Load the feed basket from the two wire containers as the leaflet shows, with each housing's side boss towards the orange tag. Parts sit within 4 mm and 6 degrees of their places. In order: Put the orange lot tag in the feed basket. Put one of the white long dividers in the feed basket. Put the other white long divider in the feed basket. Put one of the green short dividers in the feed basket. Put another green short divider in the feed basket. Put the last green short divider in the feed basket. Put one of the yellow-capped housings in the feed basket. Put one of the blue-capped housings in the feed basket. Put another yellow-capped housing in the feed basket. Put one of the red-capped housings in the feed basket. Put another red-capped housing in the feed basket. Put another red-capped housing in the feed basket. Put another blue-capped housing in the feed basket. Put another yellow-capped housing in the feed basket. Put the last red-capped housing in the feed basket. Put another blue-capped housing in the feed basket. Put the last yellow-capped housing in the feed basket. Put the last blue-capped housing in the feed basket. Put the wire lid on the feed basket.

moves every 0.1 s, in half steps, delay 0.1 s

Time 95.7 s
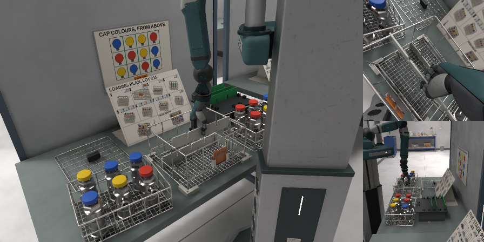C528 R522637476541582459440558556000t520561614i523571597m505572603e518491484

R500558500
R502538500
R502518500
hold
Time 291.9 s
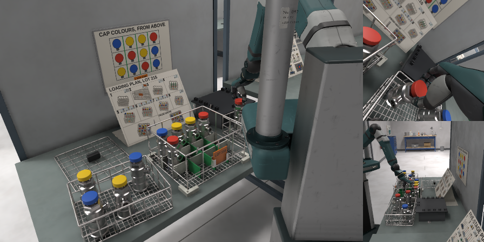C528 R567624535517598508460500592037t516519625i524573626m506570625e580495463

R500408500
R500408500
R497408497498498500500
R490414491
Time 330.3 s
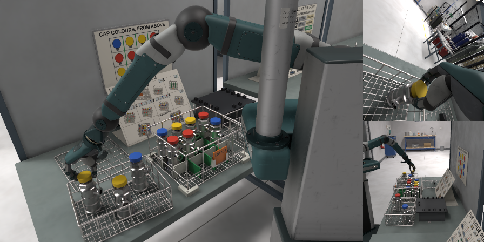C528 R417634422498598518400500491039t515518624i524573625m506571625e511523409

R503502497510486500500
hold
R500500498502498500500t500508499
R500500500t500509499i500494499m500497499
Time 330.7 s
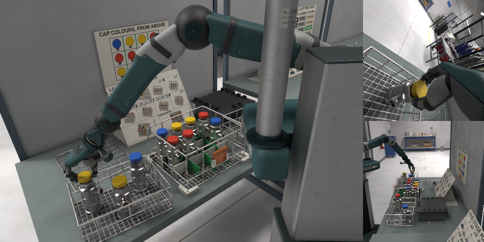C528 R417635421496597524402500483039t515518624i524573625m506571625e511523409

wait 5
Rt500514498i499492499m500495499
Rt501522495i498488498m500491497
Rt501523495i498487498
Rt502523494i499486497m500490497
R500498500t501517497i499489498m500493498
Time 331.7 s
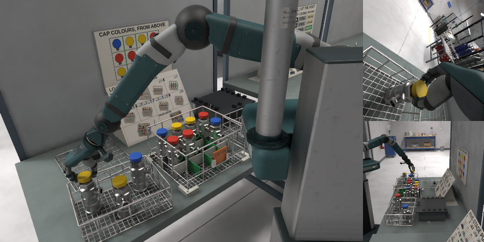C528 R417635421495597524402500482037t515519624i524573626m507570625e511523409

R500492500t501516497
R502480500t501518496
R500462500
R500440500500500500500t502520496i498488498m499492498
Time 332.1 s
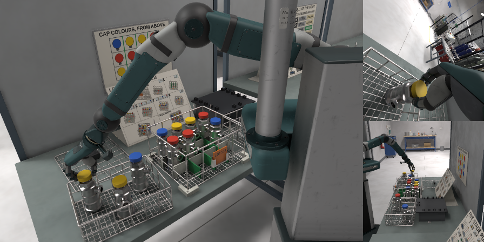C528 R417631421495597524402500482037t515519624i524573626m507570625e512520409

R500422500t502522495i498487497m499491497
R500410500t502523494i498486497m499490497
R502406500
R502404500
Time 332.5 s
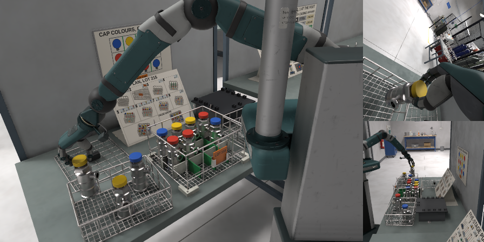C528 R417613421495597524402500482037t515519624i524573626m506570625e517508408

R502404500
R507406506
R519416513500502500500
R540440529500506500500
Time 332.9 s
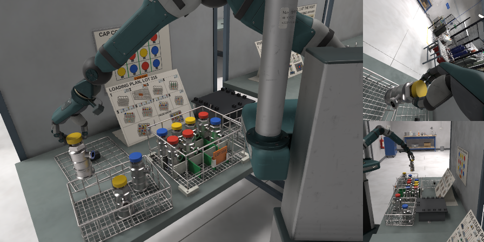C528 R418595422495597524402500482037t515520624i524573626m506570625e522500407

R560464542498510500500
R575482554499512498500
R584492560500514498500
R587498563500514500500
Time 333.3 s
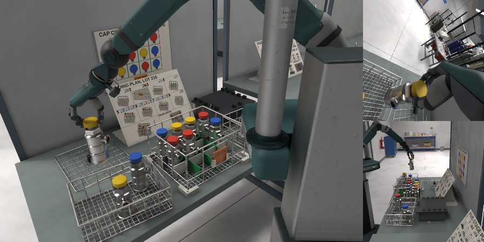C528 R434589433497597524400500491037t515520624i524573626m506570625e535487411

R587498565500516498500
R587498565500516498500
R587498565500516498500
R587498565500518498500
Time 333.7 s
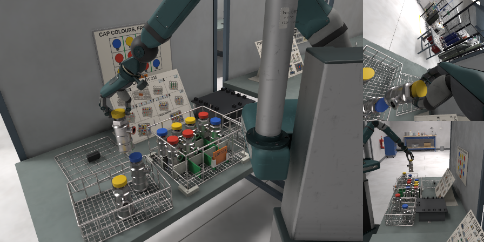C528 R453589446500597524400500503037t515520624i524573626m506570625e545480414

R589498565500520500500
R589498565500520498500
R588496567500520498500
R588496567500522498500
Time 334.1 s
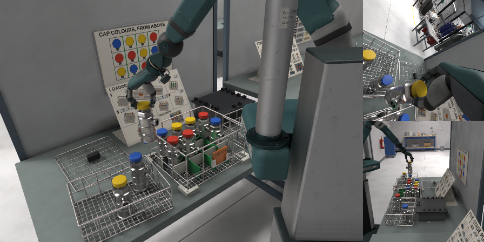C528 R472589460504597523402499518037t515520624i524573626m506570625e555475417

R588498567500522498500
R588498567500522498500
R588498567500524498500
R588498567500524500500
